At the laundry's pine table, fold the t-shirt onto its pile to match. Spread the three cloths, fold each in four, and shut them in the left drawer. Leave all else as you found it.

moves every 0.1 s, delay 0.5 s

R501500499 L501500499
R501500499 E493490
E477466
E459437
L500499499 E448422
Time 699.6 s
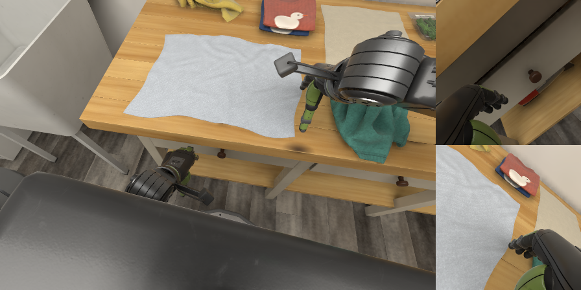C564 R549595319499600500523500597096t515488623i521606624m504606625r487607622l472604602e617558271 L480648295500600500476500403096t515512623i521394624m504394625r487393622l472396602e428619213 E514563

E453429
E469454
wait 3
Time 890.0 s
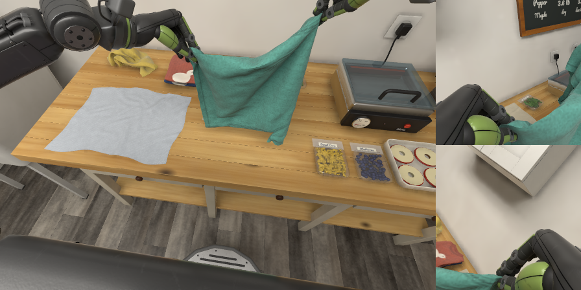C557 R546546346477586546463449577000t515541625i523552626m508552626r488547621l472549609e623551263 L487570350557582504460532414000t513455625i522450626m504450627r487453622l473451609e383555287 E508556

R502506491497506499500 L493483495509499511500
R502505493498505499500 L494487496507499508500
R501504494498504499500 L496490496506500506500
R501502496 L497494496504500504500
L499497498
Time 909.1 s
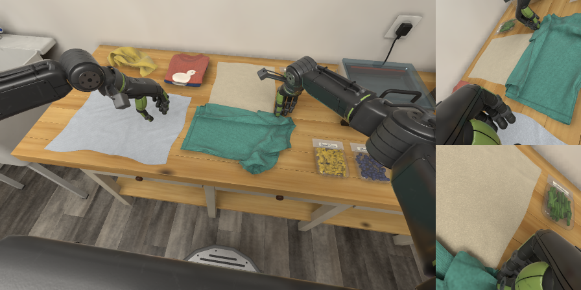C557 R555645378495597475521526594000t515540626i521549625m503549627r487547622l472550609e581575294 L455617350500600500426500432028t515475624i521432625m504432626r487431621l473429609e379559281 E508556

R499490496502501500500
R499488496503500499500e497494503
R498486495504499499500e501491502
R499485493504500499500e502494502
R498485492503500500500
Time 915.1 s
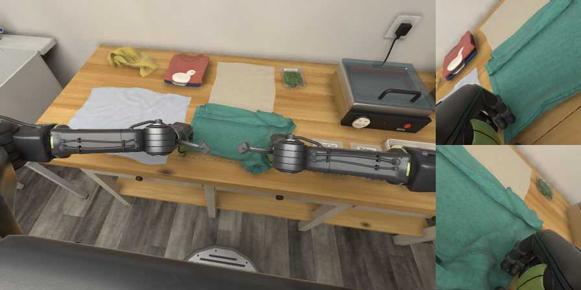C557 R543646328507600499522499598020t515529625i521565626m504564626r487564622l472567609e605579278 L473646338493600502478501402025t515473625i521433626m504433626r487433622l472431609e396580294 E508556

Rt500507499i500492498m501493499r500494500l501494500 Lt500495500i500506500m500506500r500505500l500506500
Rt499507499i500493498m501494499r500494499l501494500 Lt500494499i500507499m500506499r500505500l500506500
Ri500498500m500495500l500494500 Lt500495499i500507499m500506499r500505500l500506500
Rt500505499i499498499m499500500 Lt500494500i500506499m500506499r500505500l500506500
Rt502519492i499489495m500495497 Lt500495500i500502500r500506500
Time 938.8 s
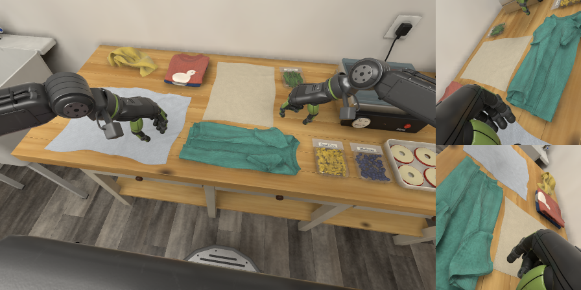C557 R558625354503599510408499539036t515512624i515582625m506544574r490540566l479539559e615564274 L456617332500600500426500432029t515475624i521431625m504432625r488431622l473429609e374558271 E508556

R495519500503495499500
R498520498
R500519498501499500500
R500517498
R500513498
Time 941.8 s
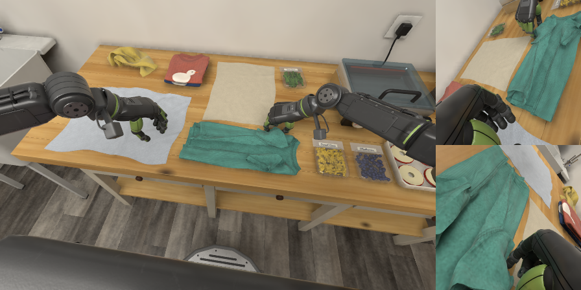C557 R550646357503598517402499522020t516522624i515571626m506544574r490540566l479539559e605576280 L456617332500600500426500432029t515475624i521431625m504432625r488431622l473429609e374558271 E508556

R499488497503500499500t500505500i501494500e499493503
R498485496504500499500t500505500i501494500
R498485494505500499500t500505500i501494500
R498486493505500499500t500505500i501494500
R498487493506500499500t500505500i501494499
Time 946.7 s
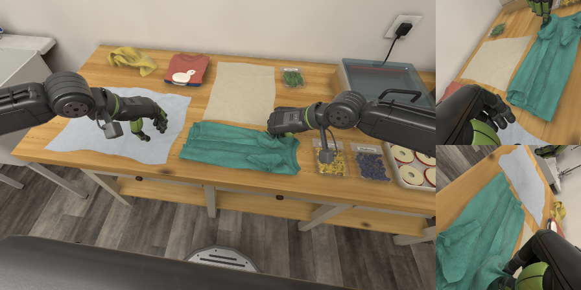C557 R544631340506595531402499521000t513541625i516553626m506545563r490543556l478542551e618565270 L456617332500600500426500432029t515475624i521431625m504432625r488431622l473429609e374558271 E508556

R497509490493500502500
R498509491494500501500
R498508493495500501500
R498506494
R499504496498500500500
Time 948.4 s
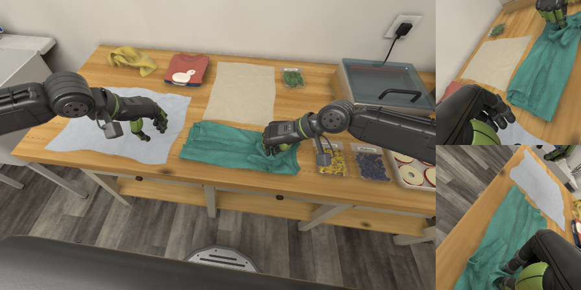C557 R540638330502600509402500521000t513541624i516553626m506544565r490543557l478541552e616568271 L456617332500600500426500432029t515475624i521431625m504432625r488431622l473429609e374558271 E508556

Rt500501500l501500501
Rt500503500i500501500
Rt500509499i500494499m500500499r500500499l501500500
Rt501515496i501488497m500500497r500500497l500500497
Rt501516495i502485496
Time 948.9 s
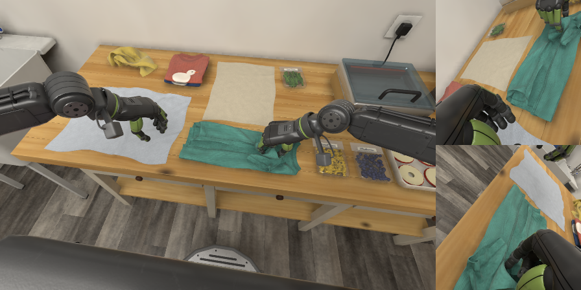C557 R540638330502600509402500521018t515523624i515570625m506543574r490540566l478540559e616568271 L456617332500600500426500432029t515475624i521431625m504432625r488431622l473429609e374558271 E508556

R500498498500501500500t501506499i501495499m500500497r500500497l501500497
R500493497t500498501i500502501m500500497r500500497l501501498
R500485496499501500500t499495502i499505502m500500497l501501498e499494503
R501477496498502501500t499496502i499504502m500500497r500500497l500501498e500489503
R502474496498502501500t499497501i499503501r500501498l500500499
R504477496498503500500t500498501r500501500l500500501
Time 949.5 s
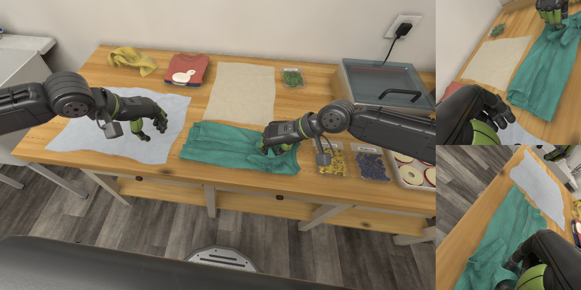C557 R540638330502600509402500521000t516538621i516559622m507543572r490540564l479540557e616568271 L456617332500600500426500432029t515475624i521431625m504432625r488431622l473429609e374558271 E508556

R507480497498504500500t500491501i499505501m500500504r500500504l500499504
R510484498499504500500t500491501i499506501
R515487500499505501500
R518488501499505501500i500502500m500500502r500500502l500500502
R523489503499505500500m500500502r500500502
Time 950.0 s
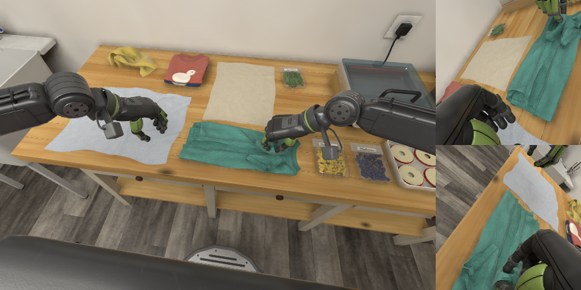C557 R541629329501600506403499525004t515534623i516563624m507543567r490541559l479541553e618562270 L456617332500600500426500432029t515475624i521431625m504432625r488431622l473429609e374558271 E508556

R527490504499504500500t500499500m499500502r500500502
R531491506499504500500m499500502l501500501
R535492507499505500500
R538494508499505501500e502497497
R541495510499505501500
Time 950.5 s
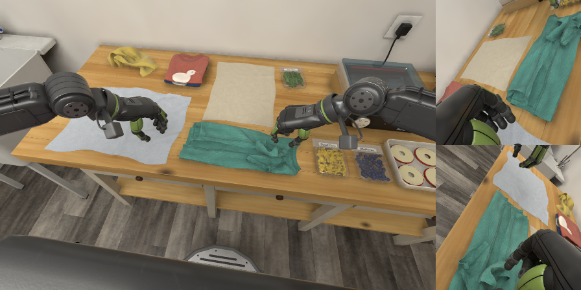C557 R547621329500600504405499532016t515525624i515569625m507543571r490540564l478540558e621560266 L456617332500600500426500432029t515475624i521431625m504432625r488431622l473429609e374558271 E508556

R542496511499505500500
R539497510499504500500
R533498508499503500500
R524500506
R514500503500501500500
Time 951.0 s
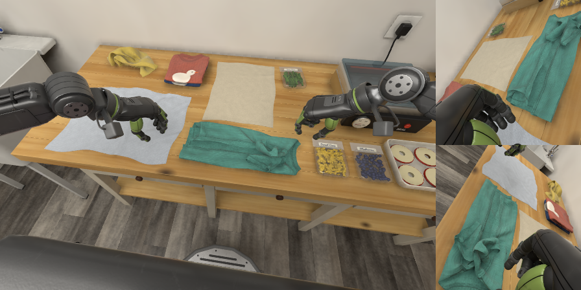C557 R566616334500600502409499541017t515525624i515569625m506543574r490540566l479540559e626558258 L456617332500600500426500432029t515475624i521431625m504432625r488431622l473429609e374558271 E508556

hold
R501500499
hold
hold
hold
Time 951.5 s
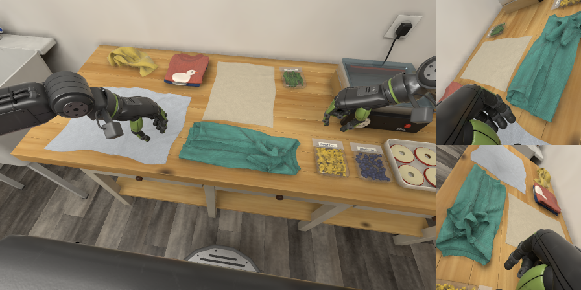C557 R583615339499600500411499546017t515524624i515569625m506543574r490540566l479540559e626558256 L456616332500600500426500432029t515475624i521431625m504432625r488431622l473429609e374558271 E508556

hold
R498500499
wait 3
Li500499501
Lt500507502i499491502m500508495r500504498l500501500
Lt499520502i497478502m501519480r501518486l503512497
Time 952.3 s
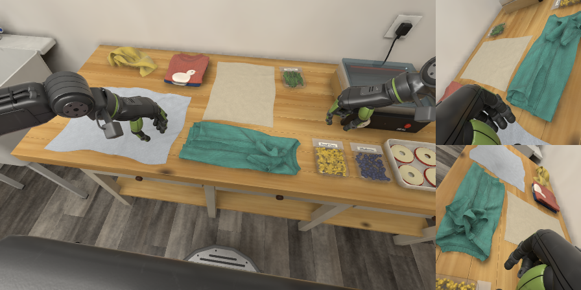C557 R584615339499600500411499546017t515524624i515569625m506543574r490540566l479540559e626558256 L456617332500600500426500432029t515475624i521431625m504432625r488431622l473429609e374558271 E508556

Lt500530500i495470499m502521465r502528467l506528482
Lt500528497i495474496m502514460r502521457l506530464
Li497486496m501505475r501509465l504516459
Lt500508498m500502490r500500479l501503472
Lm500500494l500500490
Lm500500496l500500498
R499500498t500501500i500499500 Ll500500498
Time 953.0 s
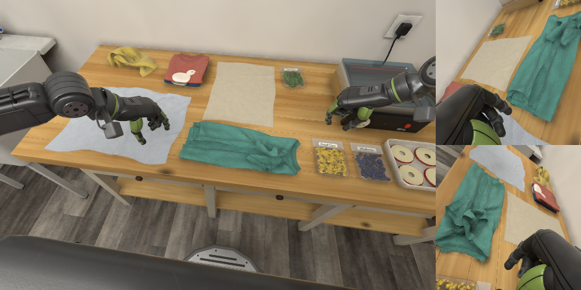C557 R584615339499600500411499546017t515524624i515569625m506543574r490540566l479540559e626558256 L456617332500600500426500432057t515500626i517403627m505454595r489457596l477452597e374558271 E508556

R496500497t501511498i501489498m500500499r500500499l500500499 Lr500500499l500500498
R492500495500499500500t500502500i500498500m500501500r499500500l500499500
R488500493500498499500t501514496i502486496m500500499r500500498l500500499 Ll500500499
R484501493500498499500t499496501i499503501m500500501r500500501l500500501
R481501492500497500500r500500501
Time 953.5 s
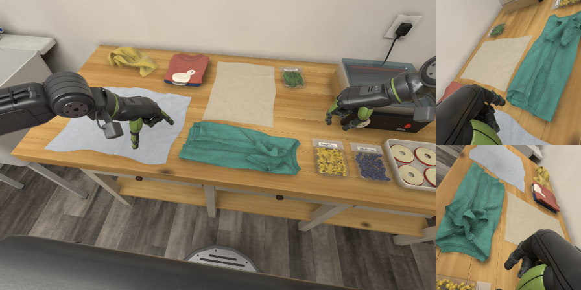C557 R584615339499600500411499546017t515524624i515569625m506543574r490540566l479540559e626558256 L456617332500600500426500432072t515512623i515394624m506456575r490460567l479462562e374558271 E508556

R480502491500497500500
R479502491500497500500e495500510
R480503491500497500500e495499510
R480502491500497500500
R481504491500497500500
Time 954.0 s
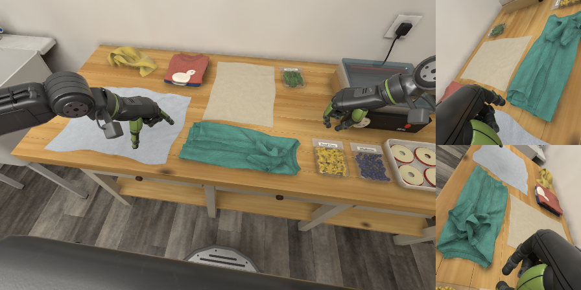C557 R579615337500600500410500544006t515532623i516562624m506543574r490540566l479539559e626558257 L456617332500600500426500432072t515512623i515394624m506456575r490460566l478461560e374558271 E508556

R482504491500497501500
R482505492500497501500
R483505492500497500500
R483505492500497500500
R484505492501497500500
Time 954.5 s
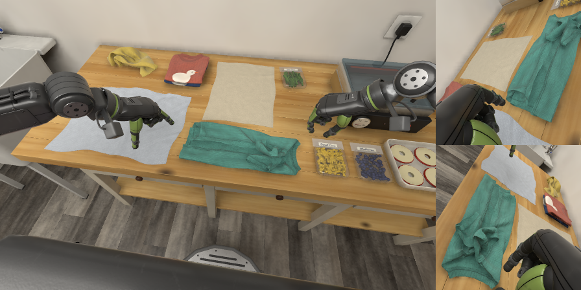C557 R569617334500600500408500539013t514527624i515566625m506543574r490540566l479539560e626558258 L456617332500600500426500432072t515512623i515394624m506456575r490460566l478461560e374558271 E508556

R484506492500497500500
R485506493500497500500
R485507493500497500500
R486507493500498500500
R486507493500497500500
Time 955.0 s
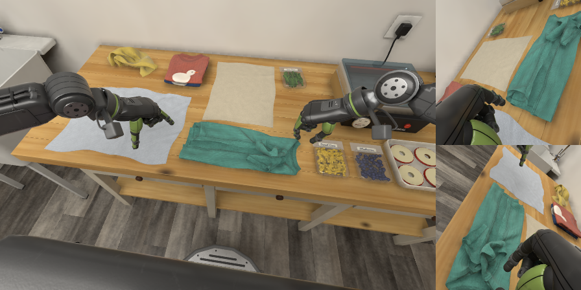C557 R560619330500600500406500534013t514527624i515566625m506543574r490540566l479539560e624559260 L456617332500600500426500432072t515512623i515394624m506456575r490460566l478461560e374558271 E508556

R487507493500497500500e492501513
R487508493500497500500e493502511
R488508493
R488511493500498500500
R488516493
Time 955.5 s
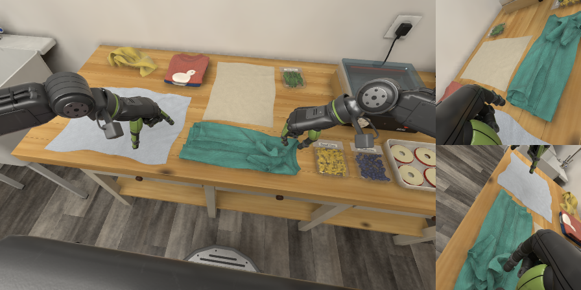C557 R551623327500600500404500529013t514527624i515566625m506543574r490540566l479539560e623561263 L456617332500600500426500432072t515512623i515394624m506456575r490460566l478461560e374558271 E508556

R487518493501499500500
R489518494501499500500
R492516496500498500500
R495514498
R499510502
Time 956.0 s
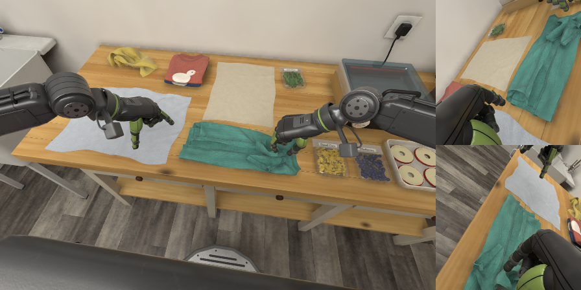C557 R545627324500600500403500525013t514527624i515566625m506543574r490540566l479539560e621562266 L456617332500600500426500432072t515512623i515394624m506456575r490460566l478461560e374558271 E508556

R502507510
R503505516
R504504518
R504504517
R505503517e488504513
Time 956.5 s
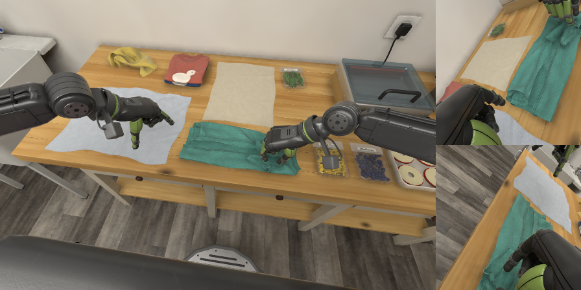C557 R540636322500600500402500522013t514527624i515566625m506543574r490540566l479539560e618567269 L456617332500600500426500432072t515512623i515394624m506456575r490460566l478461560e374558271 E508556

R504503516
R504502514
R503502510
R502501507
R501501504
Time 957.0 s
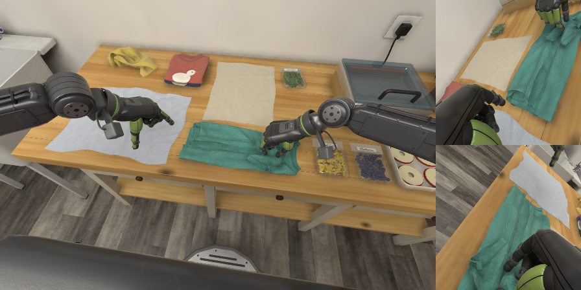C557 R542640331500600500402500522013t514527624i515566625m506543574r490540566l479539560e614570274 L456617332500600500426500432072t515512623i515394624m506456575r490460566l478461560e374558271 E508556

hold
hold
R500499498i500501500
R501496499t501493500i500508500
R503493499
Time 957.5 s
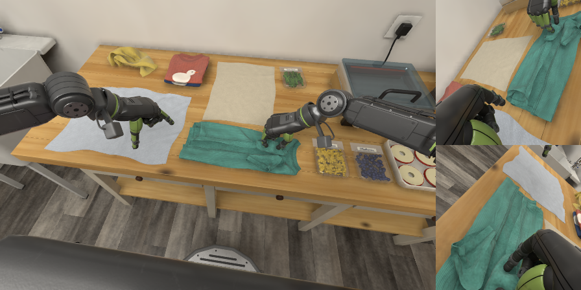C557 R543640338500600500402500522013t514527624i515566625m506543574r490540566l479539560e611570276 L456617332500600500426500432072t515512623i515394624m506456575r490460566l478461560e374558271 E508556

R505488500t500494500
R507484500
R509481501
R511482501
R512485501
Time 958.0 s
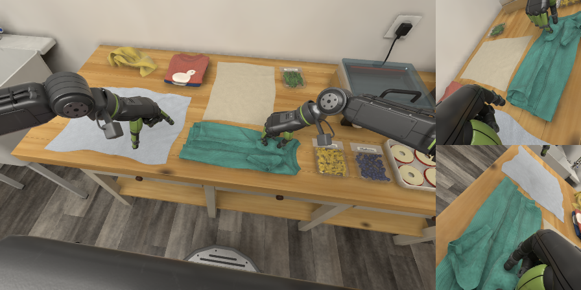C557 R543639339500600500402500522019t515523624i515570626m506543574r490540566l479539560e611570276 L456617332500600500426500432072t515512623i515394624m506456575r490460566l478461560e374558271 E508556

R513488502
R515491502e498497503
R517493502e498497503
R518495501e499499501
R519495501e498500503
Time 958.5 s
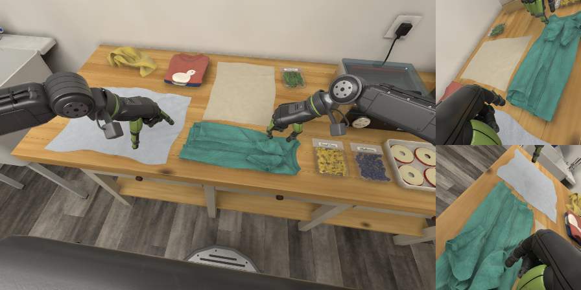C557 R548631340500600500402500522024t515519624i515574625m506543574r490540566l479539560e613567275 L456617332500600500426500432072t515512623i515394624m506456575r490460566l478461560e374558271 E508556

R521495502
R521496502
R520498501
R518499501
R514499501
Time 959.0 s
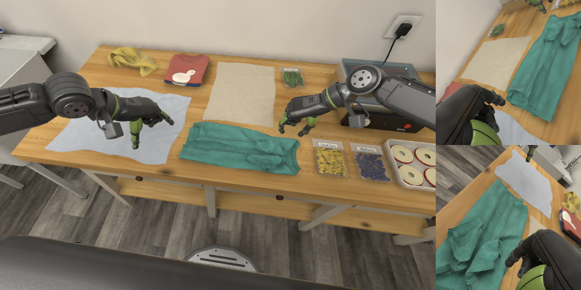C557 R557627342500600500403500522024t515519624i515574625m506543574r490540566l479539560e616564273 L456617332500600500426500432072t515512623i515394624m506456575r490460566l478461560e374558271 E508556

R509500500
hold
hold
hold
L504500498500501500500t500490502i500516502
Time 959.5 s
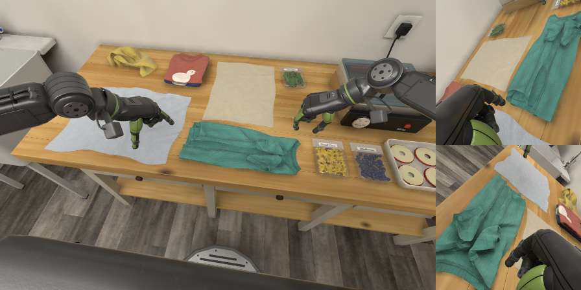C557 R567625344500600500403500522024t515519624i515574625m506543574r490540566l479539560e617564270 L456617332500600500426500432072t515512623i515394624m506456575r490460566l478461560e374558271 E508556

L510500497500503500500t500488502i500518502
L517501496500505500500t500486501i500514501
R499500499 L523501495500506500500t500490500i500511500
R498500499 L528501494500507500500t500492500i500511500
L531501494500508500500t500491500i500511500
R498501498 L532502494500509500500t500491500i500505500e520504530
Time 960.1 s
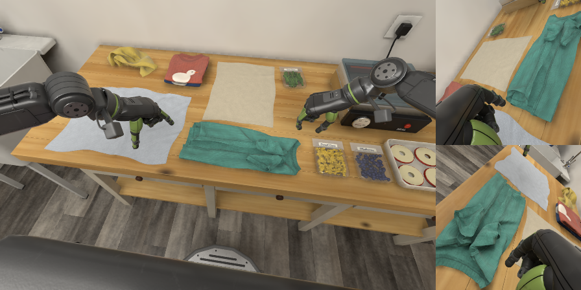C557 R569625344500600500403500522024t515519624i515574625m506543574r490540566l479539560e618564270 L457617332500600500426500433061t515507624i515404625m506456575r490460566l478461560e374558273 E508556

L532502494500509500500t500492500i500504500
R498501498 L532502494501509500500t500492500
R499501498 L532502494501509500500t501493499i501512498m500500499r500500499l501500499
R498501498 L532503494500509500500t500497500i500501500m501500500r501500500l501500500
R498502499 L532503494500509500500t500499500m501500500
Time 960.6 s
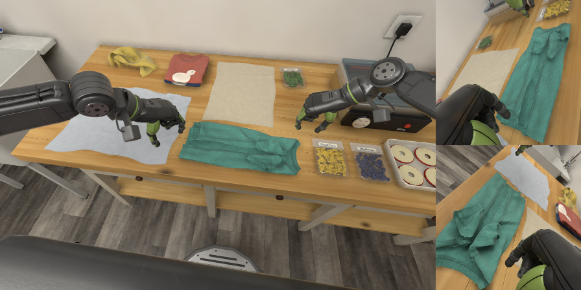C557 R568625344500600500403500522024t515519624i515574625m506543574r490540566l479539560e617564270 L470617329500600499418500443035t515490625i515423626m506456575r490460566l478461560e381560284 E508556

L531503494500508499500m500500501
R499501499 L531503494500508499500m499500500r499500500e528504522
R499501498 L531504494500509500500
R498502498 L531504494500509500500
L531504494500509500500
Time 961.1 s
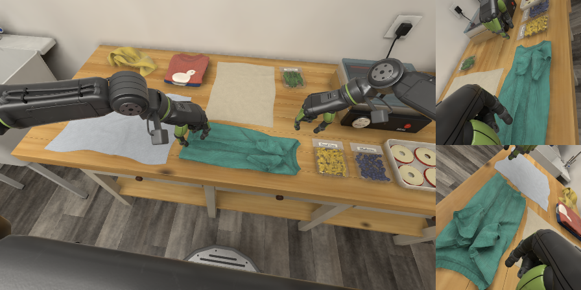C557 R567626344500600500403500522024t515519624i515574625m506543574r490540566l479539560e617565270 L488619327500600500409499458023t515480625i516429625m507457574r490460566l479461559e393563296 E508556

R498502499 L531504495500509500500
R498502499 L531504495500508500500
R498502498 L531504494501507499500
R498502498 L533504494501507499500
R498502498 L535505494500506500500e539503512
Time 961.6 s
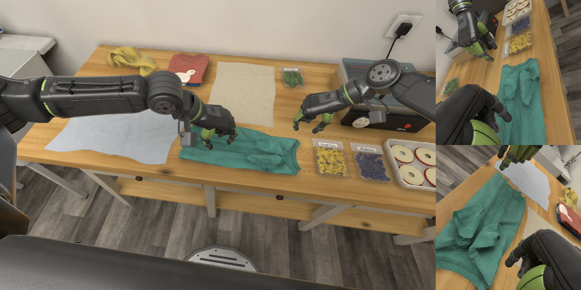C557 R567627344500600500403500522024t515519624i515574625m506543574r490540566l479539560e617565271 L503620325500600499404500472024t515481625i515426626m506457574r490460566l479461560e404565305 E508556

R498502499 L538505494500506500500
R498502499 L539505494500506499500
R498503499 L539506493500506499500
R498503498 L538507494500506500500
R498504498 L536508494500506500500
